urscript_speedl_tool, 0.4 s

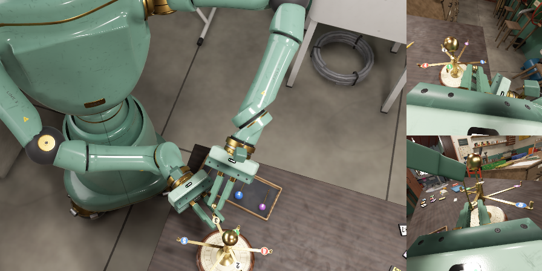R 47 1074 344, 63 5 -78, -78 0 -63, 17. L 45 998 364, -37 53 -76, -89 2 45, 12. Camera 1185, 1 88 47, 100 -2 0

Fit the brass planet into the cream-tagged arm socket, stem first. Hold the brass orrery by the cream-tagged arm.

speedl(in_tool([0.000, 0.000, 0.000, 0.00, 0.00, 0.00]), a=5) # right
rq_move(255) # right
speedl(in_tool([-0.003, 0.000, 0.005, 0.00, 0.00, 0.00]), a=5) # left
rq_move(255) # left
